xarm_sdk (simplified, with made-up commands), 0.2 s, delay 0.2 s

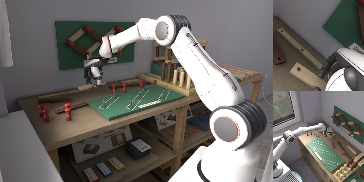R 860 -140 62, 2 -1 -100, 99 -11 3, 11, tips 24 43 154, 25 89 156, 9 62 92, -14 58 82, -30 58 74. Base. Camera -38 579 444, 59 -74 -34, -77 -63 3
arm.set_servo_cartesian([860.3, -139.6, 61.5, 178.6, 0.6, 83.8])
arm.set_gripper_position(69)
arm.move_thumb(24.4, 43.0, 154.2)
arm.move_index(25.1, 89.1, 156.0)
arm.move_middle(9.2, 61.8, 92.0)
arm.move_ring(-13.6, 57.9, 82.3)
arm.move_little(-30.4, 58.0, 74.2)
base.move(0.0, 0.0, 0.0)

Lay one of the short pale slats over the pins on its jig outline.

arm.set_servo_cartesian([787.3, -130.9, 82.4, 178.9, 0.0, 99.4])
arm.set_gripper_position(0)
arm.move_thumb(26.4, 62.9, 145.6)
arm.move_index(28.5, 69.3, 146.3)
arm.move_middle(9.3, 63.4, 89.6)
arm.move_ring(-14.7, 59.3, 79.9)
arm.move_little(-30.4, 58.9, 72.2)
